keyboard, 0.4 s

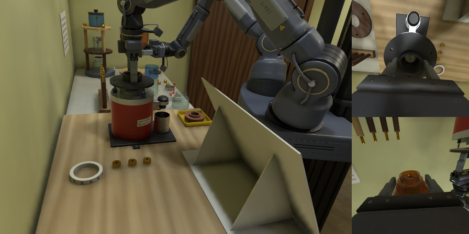R -164 208 1091, -85 0 -53, 53 0 -85, 79. L -131 241 825, 0 100 0, 29 0 -96, 67. Base. Camera 470, 3 42 91, 100 -7 0

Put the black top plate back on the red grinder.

R> x2 L> f9 k1 q1 x10
